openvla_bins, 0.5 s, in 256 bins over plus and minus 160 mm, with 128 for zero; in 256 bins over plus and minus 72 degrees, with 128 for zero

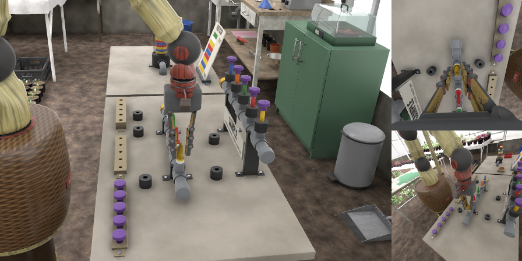R -40 48 1140, -4 88 47, -99 3 -15, 25. Camera 697, 4 -89 -46

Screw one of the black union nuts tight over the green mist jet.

129 120 124 128 128 128 101
